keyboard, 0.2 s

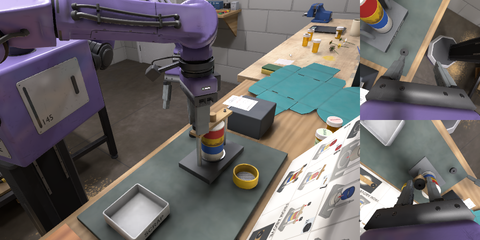R 23 302 458, 0 100 0, -30 0 96, 35. L -26 363 649, -16 91 -38, -92 0 38, 75. Base. Camera 457, -3 54 84, 100 6 0

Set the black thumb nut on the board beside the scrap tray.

R> a1 x16
